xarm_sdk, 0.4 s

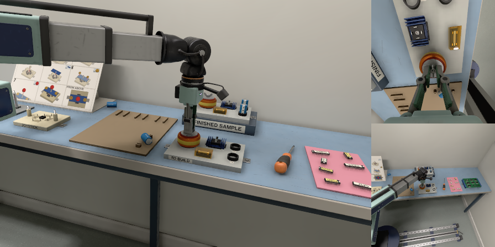R 562 430 70, 0 0 -100, -8 -100 0, 13. Base. Camera 734 -294 388, -23 90 -38, 96 27 6
arm.set_servo_cartesian([561.6, 430.4, 70.4, -180.0, -0.1, -4.8])
arm.set_gripper_position(114)
base.move(0.0, 0.0, 0.0)

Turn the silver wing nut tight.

arm.set_servo_cartesian([562.2, 429.8, 70.4, -179.9, -0.1, -46.4])
arm.set_gripper_position(0)
